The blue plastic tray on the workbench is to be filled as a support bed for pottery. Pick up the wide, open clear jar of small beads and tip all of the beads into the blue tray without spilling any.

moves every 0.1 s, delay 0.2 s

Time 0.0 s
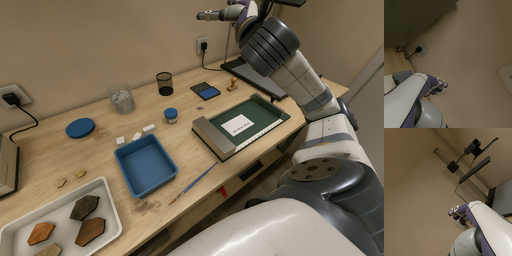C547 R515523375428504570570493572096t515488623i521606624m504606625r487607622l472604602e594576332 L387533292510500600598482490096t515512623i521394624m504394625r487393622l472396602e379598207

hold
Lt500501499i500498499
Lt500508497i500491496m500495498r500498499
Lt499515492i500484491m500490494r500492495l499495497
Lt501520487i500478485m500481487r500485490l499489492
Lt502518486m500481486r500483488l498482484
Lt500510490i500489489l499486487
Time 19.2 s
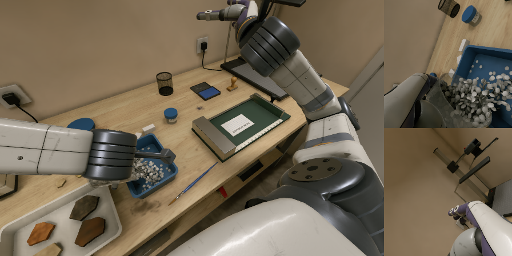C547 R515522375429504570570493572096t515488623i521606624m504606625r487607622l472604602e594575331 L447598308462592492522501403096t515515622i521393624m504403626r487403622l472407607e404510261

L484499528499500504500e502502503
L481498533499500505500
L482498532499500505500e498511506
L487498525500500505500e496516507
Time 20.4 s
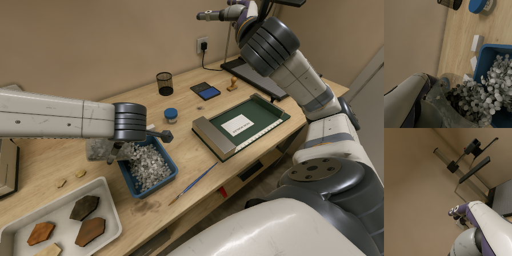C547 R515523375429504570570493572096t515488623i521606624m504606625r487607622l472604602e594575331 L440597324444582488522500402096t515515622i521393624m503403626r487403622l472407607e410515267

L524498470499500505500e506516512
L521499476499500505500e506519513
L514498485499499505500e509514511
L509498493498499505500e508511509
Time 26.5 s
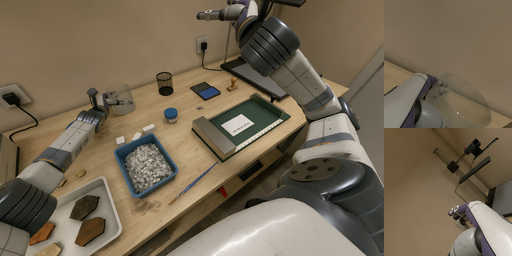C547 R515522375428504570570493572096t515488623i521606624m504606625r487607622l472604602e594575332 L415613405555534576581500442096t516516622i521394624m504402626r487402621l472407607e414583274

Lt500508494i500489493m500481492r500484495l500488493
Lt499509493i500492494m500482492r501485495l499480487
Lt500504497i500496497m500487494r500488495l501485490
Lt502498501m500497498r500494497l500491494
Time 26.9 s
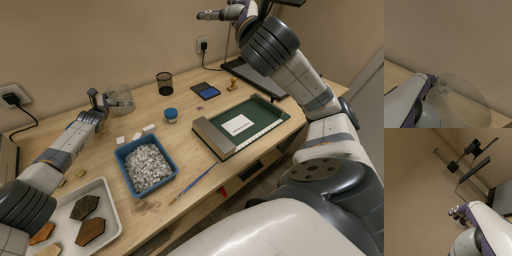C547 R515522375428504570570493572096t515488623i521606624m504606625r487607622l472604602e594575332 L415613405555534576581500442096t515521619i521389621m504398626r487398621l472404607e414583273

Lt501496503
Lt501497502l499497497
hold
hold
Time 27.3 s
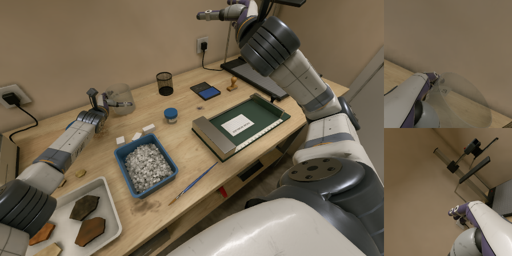C547 R515522375428504570570493572096t515488623i521606624m504606625r487607622l472604602e594575332 L415613405555534576581500442096t516524616i521383617m504383619r487382615l472388596e414583273

L498499497
L494496491
L486491482l500500501
L480485475
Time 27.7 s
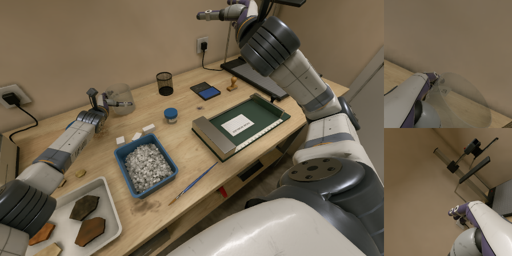C547 R515522375428504570570493572096t515488623i521606624m504606625r487607622l472604602e594575332 L415613405555534576581500441096t516523617i521383617m504383619r487382615l472386594e413584273

L476481469497500502500
L477478468494500504500e459492469
L481479473491500507500
L486482480488501509500
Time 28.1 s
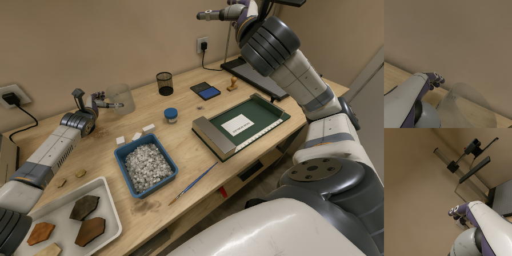C547 R515522375428504570569493572096t515488623i521606624m504606625r487607622l472604602e594575331 L407608395554536576581500442096t516523617i521383617m504383619r487382615l472386595e401589262

L489484485486501510500
L490485487486501510500
L491485487486500510500
L491484487486500510500
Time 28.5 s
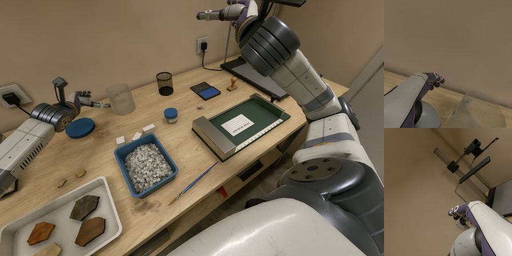C547 R515522375428504570569493572096t515488623i521606624m504606625r487607622l472604602e594575332 L401601386550551570581500442096t516523617i521383617m504383619r487382615l472386595e389580255

L490482487486500510500
L490481487487501510500
L491483488491501507500
L493487490495500504500
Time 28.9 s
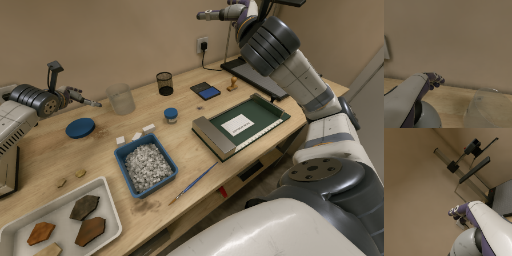C547 R515522375428504570570493572096t515488623i521606624m504606625r487607622l472604602e594575332 L396594379540572556581500442096t516523617i521383617m504383619r487382615l472386595e386569255

L495492494
Le498494499
hold
hold
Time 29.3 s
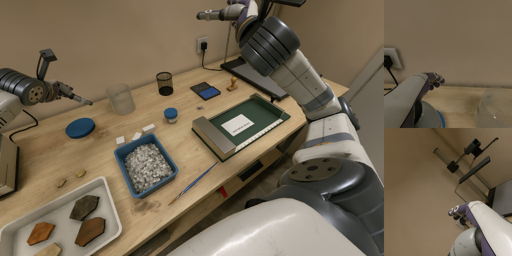C547 R515522375428504570570493572096t515488623i521606624m504606625r487607622l472604602e594575332 L393589375535580549581501442096t516523617i521383617m504383619r487382615l472386595e384563255

hold
hold
hold
hold
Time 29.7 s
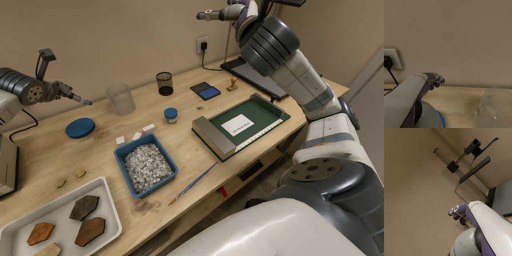C547 R515522375428504570570493572096t515488623i521606624m504606625r487607622l472604602e594575331 L393589375535580549581501442096t516523617i521383617m504383619r487382615l472386595e384562254

hold
hold
hold
hold
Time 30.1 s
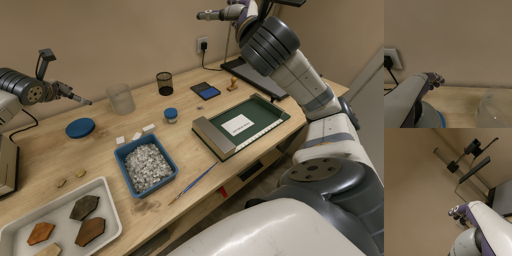C547 R515522375428504570570493572096t515488623i521606624m504606625r487607622l472604602e594575332 L393589375535580549581501442096t516523617i521383617m504383619r487382615l472386595e384562254

hold
hold
hold
hold
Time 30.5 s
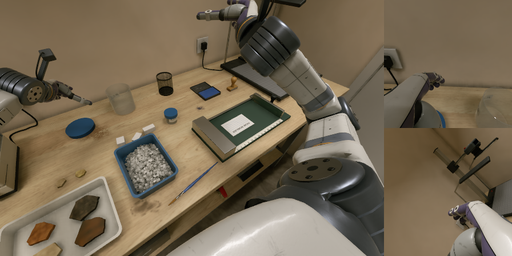C547 R515522375428504570570493572096t515488623i521606624m504606625r487607622l472604602e594575332 L393589375535580549581501442096t516523617i521383617m504383619r487382615l472386595e384562254

done
